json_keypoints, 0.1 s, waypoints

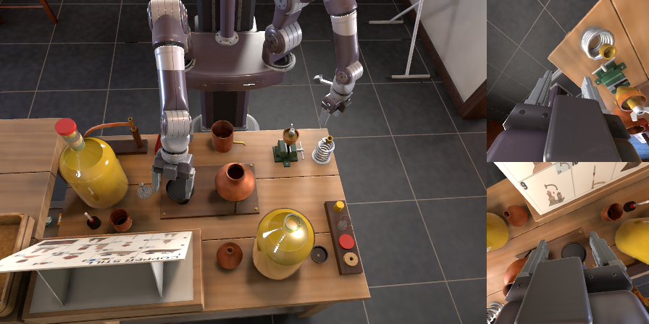R 601 -196 930, 34 -14 -93, -23 -97 7, 82. L 296 352 843, 0 -1 -100, 58 -81 0, 60. Base. Camera 1039 -84 1813, -50 9 -86, 9 99 6
{"right": {"points": [560.5, -179.1, 1041.2, 612.9, -146.9, 926.2, 589.2, -245.8, 932.8]}, "left": {"points": [296.0, 352.9, 962.9, 318.8, 319.5, 843.1, 272.4, 384.6, 842.8]}, "base": [0.0, 0.0, 0.000]}

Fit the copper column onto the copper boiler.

{"right": {"points": [567.6, -241.2, 1010.6, 626.9, -221.1, 896.3, 582.9, -312.8, 902.8]}, "left": {"points": [295.7, 352.7, 962.7, 318.5, 319.3, 842.9, 272.1, 384.4, 842.6]}}
